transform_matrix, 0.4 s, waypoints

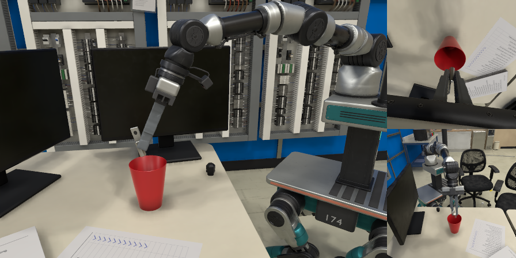R 355 744 175, 25 35 -90, -69 72 9, 14. Camera -124 1160 416, 58 -75 -31, -79 -61 -1
matrix: -0.678 -0.693 0.246 0.355 -0.605 0.715 0.350 0.744 -0.419 0.089 -0.904 0.175; gripper: 0.014

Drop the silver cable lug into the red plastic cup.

matrix: -0.689 -0.681 0.247 0.355 -0.590 0.726 0.353 0.745 -0.420 0.098 -0.902 0.136; gripper: 0.000
